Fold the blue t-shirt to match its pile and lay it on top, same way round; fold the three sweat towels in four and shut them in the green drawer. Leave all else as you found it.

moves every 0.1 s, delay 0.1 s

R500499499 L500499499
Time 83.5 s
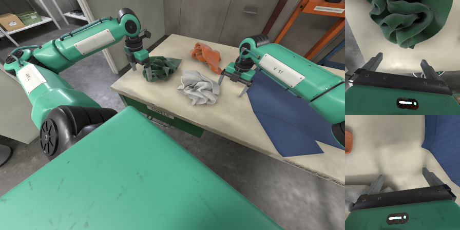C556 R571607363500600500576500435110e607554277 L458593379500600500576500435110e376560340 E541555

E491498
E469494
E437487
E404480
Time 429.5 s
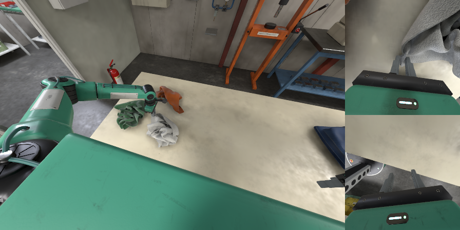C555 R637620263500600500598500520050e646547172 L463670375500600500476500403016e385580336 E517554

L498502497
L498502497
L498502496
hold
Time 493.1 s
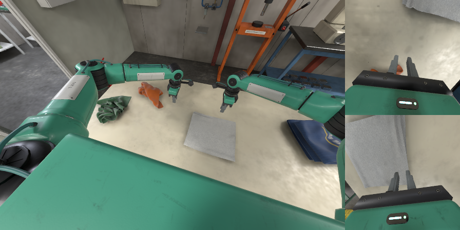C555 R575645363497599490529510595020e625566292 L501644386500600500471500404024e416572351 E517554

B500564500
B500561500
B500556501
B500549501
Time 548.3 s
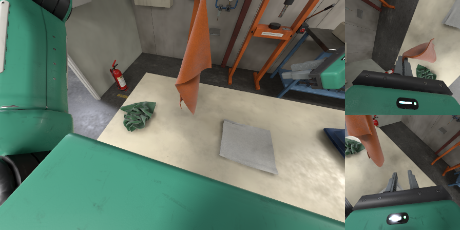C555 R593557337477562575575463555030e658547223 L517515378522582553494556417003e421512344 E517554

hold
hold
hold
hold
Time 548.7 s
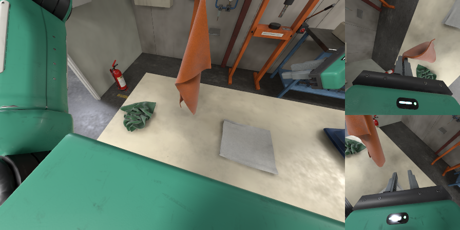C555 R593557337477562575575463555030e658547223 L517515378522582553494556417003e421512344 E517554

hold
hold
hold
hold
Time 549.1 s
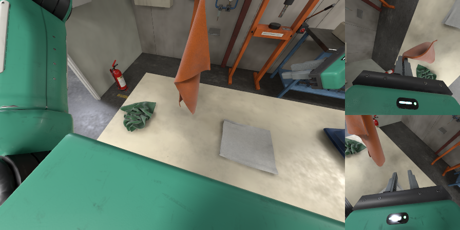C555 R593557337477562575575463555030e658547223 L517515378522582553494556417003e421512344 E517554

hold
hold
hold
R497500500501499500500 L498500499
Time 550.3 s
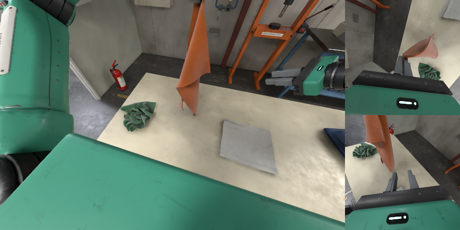C555 R583567340453558567567474569030e658551225 L517521379522584550481554418003e421515345 E517554

R486512503500492506500e500506508 L499508500500504504500
R486512503500493506500e499508511 L499508500500505503500
R484509503499493505500 L499508500499505503500
R482506503498492505500 L498507500499504503500
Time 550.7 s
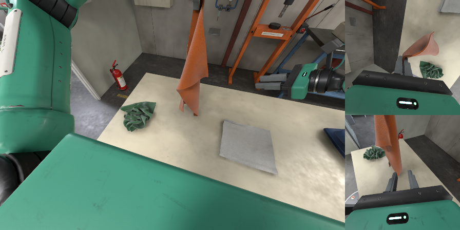C555 R578572341442554562562480576030e658553228 L517525379520585548473552419003e421516346 E517554

R481504503497492506500 L498507500500504503500
R482505503497493506500 L499508500500505502500
R482505503498493506500 L499508500500505502500
R482505503497493506500 L499508500500505503500
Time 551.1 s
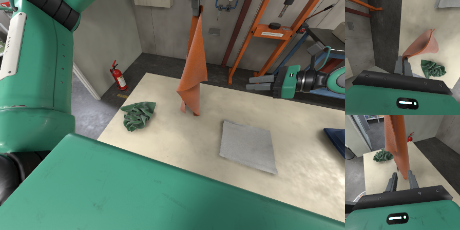C555 R570575343431551552554488583030e657556234 L517529380520586546466550421003e421518347 E517554

R482504503497493505500 L499508499500504503500e501501500
R482504503498493506500e496508518 L499508499500504503500
R483505503497493506500 L498507500500505503500
R484504502497493505500 L499507500500505503500
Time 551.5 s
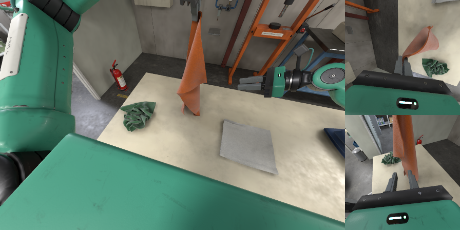C555 R563577345421546542545496589030e656559242 L517533380519587545458548423003e420518347 E517554

R489502501 L499505499
R496500500500499501500
hold
hold
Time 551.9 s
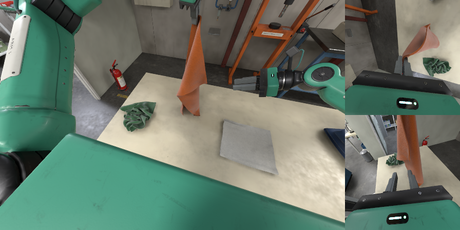C555 R560579345418543537541500591030e655562246 L517535380518588544455547425003e421520347 E517554

hold
hold
L498499500
L498499500
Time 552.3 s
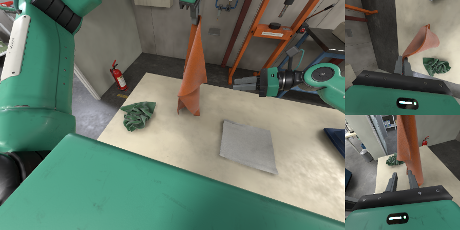C555 R560579345418543537541500591030e655562246 L517535380518588544455547425003e421520347 E517554

L498499500
hold
hold
hold
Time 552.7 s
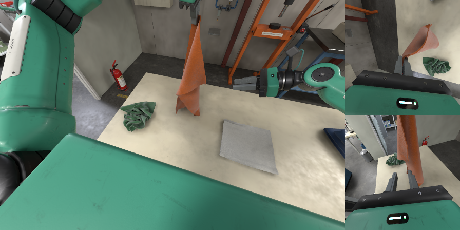C555 R560579345418543537541500591030e655562246 L517535381518588544455547425003e420520347 E517554

hold
hold
hold
hold
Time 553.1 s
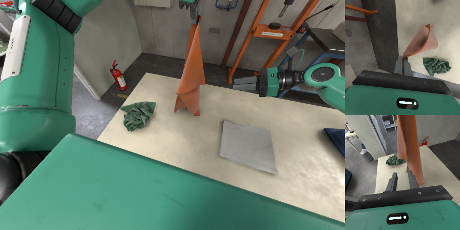C555 R560579345418543537541500591030e655562246 L517535381518588544455547425003e420520347 E517554

hold
hold
hold
hold
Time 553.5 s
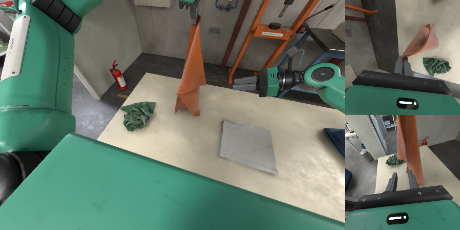C555 R560579345418543537541500591030e655562246 L517535381518588544455547425003e420520347 E517554

hold
hold
hold
hold
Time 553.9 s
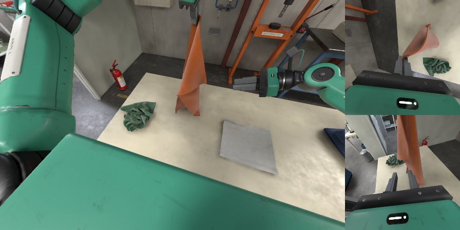C555 R560579345418543537541500591030e655562246 L517535381518588544455547425003e420520347 E517554

hold
hold
hold
hold
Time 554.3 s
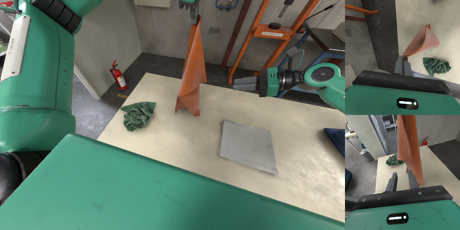C555 R560579345418543537541500591030e655562246 L517535381518588544455547425003e420520347 E517554

hold
hold
hold
hold
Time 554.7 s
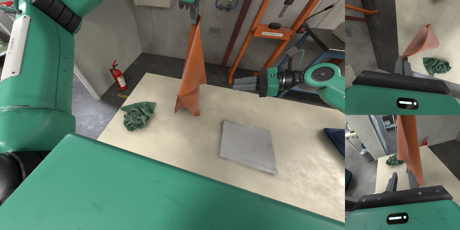C555 R560579345418543537541500591030e655562246 L517535381518588544455547425003e420520347 E517554

hold
hold
hold
hold
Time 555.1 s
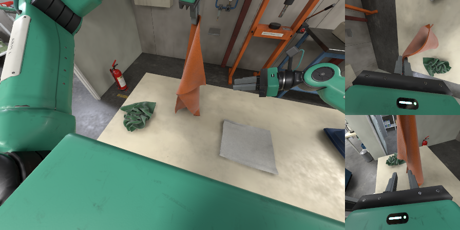C555 R560579345418543537541500591030e655562246 L517535381518588544455547425003e420520347 E517554

hold
hold
R493501504
R488504509500499500500
R486505511
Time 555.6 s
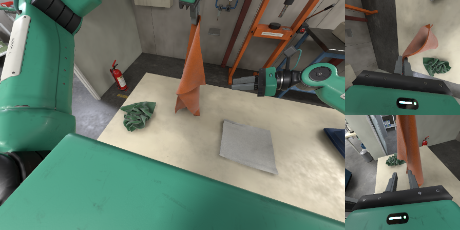C555 R558579347418543537541500591030e654562248 L517535381518588544455547425003e420520347 E517554

R486505511
R486504511500499500500
R486504510
R487505510e493500517
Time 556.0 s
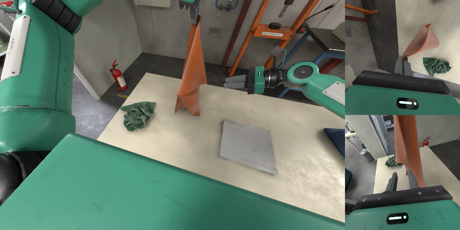C555 R552582352417543535539500592030e651564255 L517535381518588544455547425003e420520347 E517554

R487505511
R486504511501499500500
R486505510
R486506509
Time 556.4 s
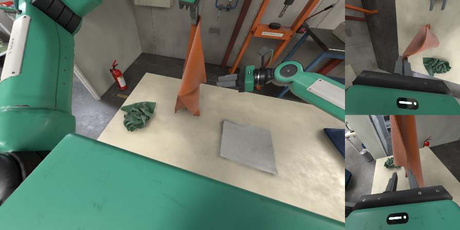C555 R547584357417543534538500593030e648565262 L517535381518588544455547425003e420520347 E517554

R485506507
R485506506
R484506506
R484507506e491500515
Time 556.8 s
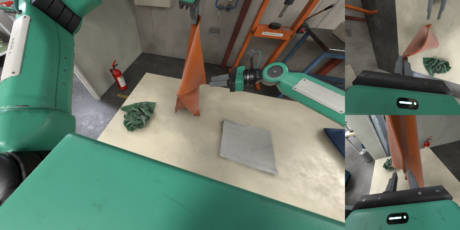C555 R540587361417543534538500592030e645566268 L517535381518588544455547425003e420520347 E517554

R484507505
R485506505
R485506505
R491504503
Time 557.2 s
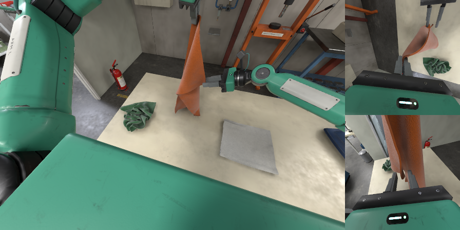C555 R534591364417543534538500593030e642566274 L517535381518588544455547425003e420520347 E517554

hold
hold
hold
hold
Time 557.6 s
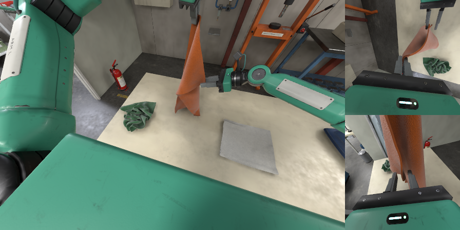C555 R532592364417543535538500592030e640567275 L517535381518588544455547425003e420520347 E517554

hold
hold
hold
hold
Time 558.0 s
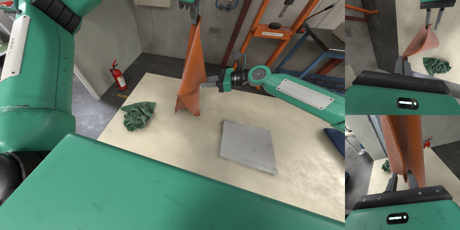C555 R532592364417543535538500592030e640567275 L517535381518588544455547425003e420520347 E517554

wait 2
R499498500500500500493
R499498501
R499498502500500500493
R500498501
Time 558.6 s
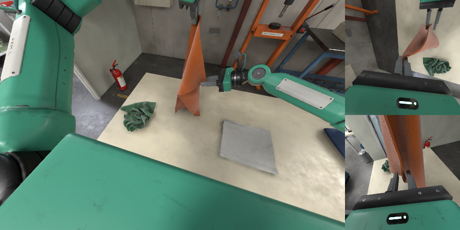C555 R532591365417543535538500592016e640567276 L517535381518588544455547425003e420520347 E517554

R500498501500500500494
R499498501
R499498501500500500497
hold
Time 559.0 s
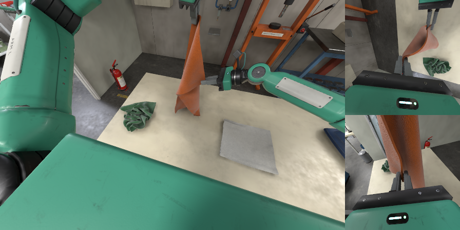C555 R532591366417543534538500592004e640567276 L517535381518588544455547425003e420520347 E517554

R499499499500500500497
hold
hold
hold
R508491498501501496500 L497498499500499500500
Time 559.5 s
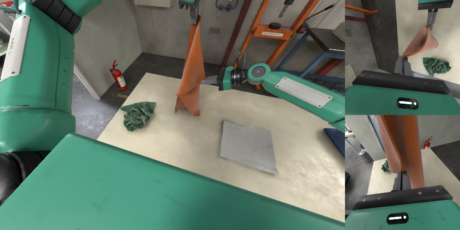C555 R532591366417543534538500592003e639567276 L517535381518588544455547425003e420520347 E517554

R516484496501502492504 L496498499500498500500
R519482495501502490500 L495497499500497500500
R519483496502502491500e506475493 L495497499500497500500
R519482497502502491500 L495498500500497500500
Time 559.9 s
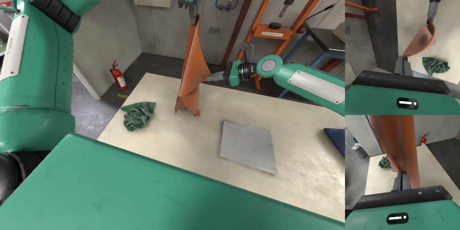C555 R540584365424552538541493591003e643556273 L516534381517588545458547423003e420519347 E517554

R519482497502502491500 L495498501500497500500
R519482496501503491500 L495498501500496500500
R518482496501503491500 L495497500500496500500
R515480497502502489500 L495497499500497500500
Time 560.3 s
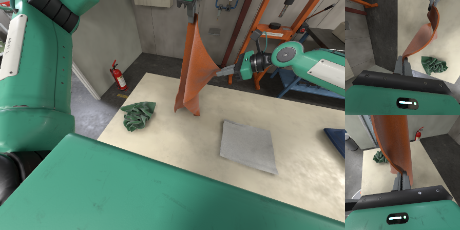C555 R548578364432560541542486590003e645549269 L514534382514588545462547421003e419519346 E517554

R513478498501503487500 L494497500500498499500
R512477499501503487500e495470500 L494498501500498498500
R511477499501503487500e494472501 L494498501499497498500
R511477499501503487500e493476502 L494498500
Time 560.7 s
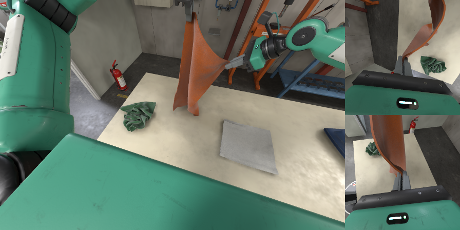C555 R555568364446571545542477588003e644538268 L512533382514588546465548419003e418519346 E517554

R511478499501503487500e492477503 L495498500500498499500
R512477499501503487500e492477502 L495498500500497499500
R512477498501503487500 L495497500500497499500
R510477498501503487500 L495498500500498499500
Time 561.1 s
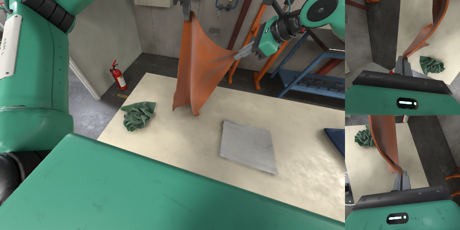C555 R560558364463579548541467585003e642527267 L510533383514588546469548418003e417519346 E517554

R508477499500503487500 L495498500499498499500
R506476500499502486500 L495498500499498499500
R503476501499502486500 L496498499500499499500
R502476501499502487500e481475508 L497497499
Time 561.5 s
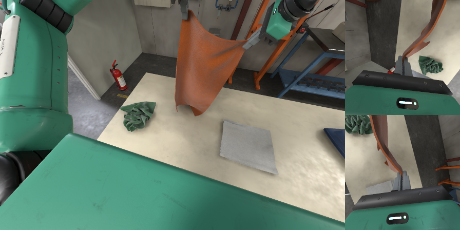C555 R564548364482585549536460584003e637517269 L508532383514588546472548417003e415519346 E517554

R502476500499502487500e480474507 L497497499500499499500
R502476500499502487500 L497497499
R502476500499502487500 L497498499
R503476500499502487500 L497498500500499500500
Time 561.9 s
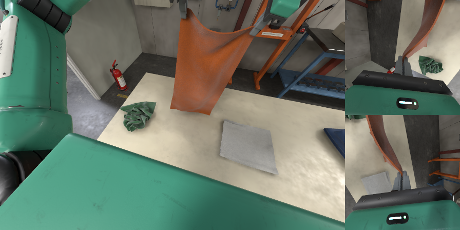C555 R565538365500588547530455584003e629506271 L507531384514588546473548416003e415519345 E517554

R503477500499502488500
R502486499499502492500 L499498499
R500495499
L500499498
